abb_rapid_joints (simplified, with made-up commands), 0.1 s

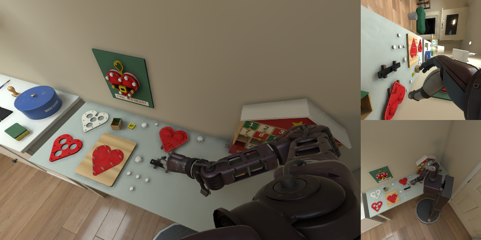R joints 30 61 -89 127 -34 -45 35, 372 -131 929, 68 -18 -71, 37 92 11, 60, tips 12 3 105, 20 76 105, 5 75 105, -8 34 55, -18 33 50. Torso joints 807. Base. Head -26 52. Camera 118 -35 1521, 56 -27 -78, -44 -90 0
MoveAbsJ [29.5,61.1,-88.8,127.5,-34.1,-45.1,35.3], v10, fine, tool0;
g_MoveTo 59.6;
Set_thumb [12.5,3.4,104.7];
Set_index [19.8,75.5,105.2];
Set_middle [5.4,75.5,105.1];
Set_ring [-8.4,33.6,55.2];
Set_little [-17.9,33.0,49.9];
Set_torso [806.6];
Set_base [0.0,0.0,0.0];
Set_head [-25.9,51.7];

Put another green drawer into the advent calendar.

MoveAbsJ [26.9,61.3,-87.1,128.9,-27.3,-56.1,37.8], v200, fine, tool0;
g_MoveTo 59.9;
Set_index [19.8,75.0,105.2];
Set_middle [5.4,74.9,105.1];
Set_ring [-8.4,33.6,55.3];
Set_little [-17.5,33.4,49.0];
Set_base [-0.2,0.0,0.0];
Set_head [-25.7,51.6];
